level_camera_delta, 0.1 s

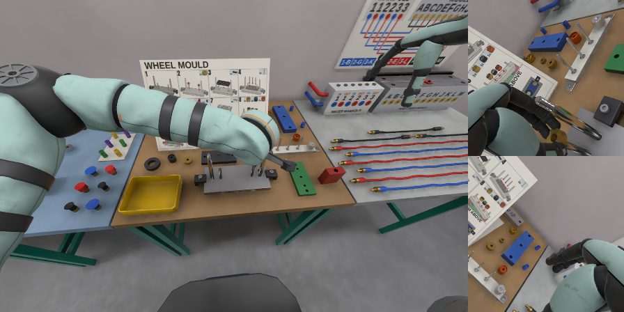R 295 139 293, 0 100 0, -10 0 100, 81, tips 13 -10 103, 18 89 104, 3 90 105. L 68 355 282, 0 100 1, -25 1 -97, 13, tips 13 -26 104, 20 -51 105, 6 -51 105. Base. Head -6 39. Camera 1302, 1 77 64, 100 -2 0

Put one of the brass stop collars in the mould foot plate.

R500500500500500500500t500500500i500500500m500500500 L499504499501500500487t501489497i499504499m499508497 B500500500 E501500
